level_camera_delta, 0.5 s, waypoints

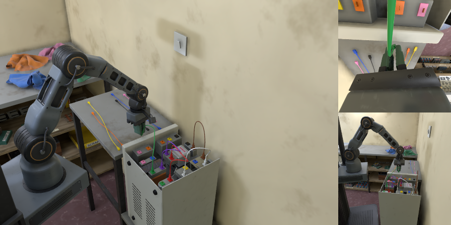R -124 871 1181, 2 100 -8, -64 -5 -77, 10. Camera 968, 0 55 84, 100 -1 0

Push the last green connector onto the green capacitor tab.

R490420410507449493491
